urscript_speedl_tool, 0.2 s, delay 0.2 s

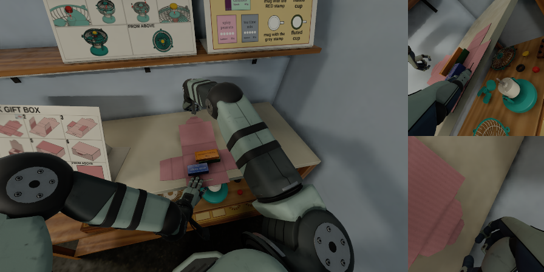R -45 484 655, 51 78 35, -84 37 40, 15, tips 15 20 91, 14 59 92, 5 36 62, -9 34 55. L -35 589 221, 4 99 15, -24 15 -96, 25, tips 47 -87 62, 22 -120 81, 4 -130 84, -14 -121 82. Base. Head -34 46. Camera 1345, 0 72 70, 100 0 0

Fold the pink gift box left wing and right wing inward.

speedl(in_tool([0.073, 0.015, 0.082, -0.01, -0.01, -0.03]), a=5) # right
rq_move(208) # right
set_thumb([0.000, 0.000, 0.000]) # right
set_index([0.000, 0.000, 0.000]) # right
set_middle([0.000, 0.000, 0.000]) # right
set_ring([0.000, 0.000, 0.000]) # right
speedl(in_tool([0.002, 0.001, -0.002, 0.00, 0.00, 0.00]), a=5) # left
rq_move(224) # left
set_thumb([0.000, 0.000, 0.000]) # left
set_index([0.000, 0.000, 0.000]) # left
set_middle([0.000, 0.000, 0.000]) # left
set_ring([0.000, 0.000, 0.000]) # left
set_base([0.000, 0.000, 0.00])
set_head([0.00, 0.00])
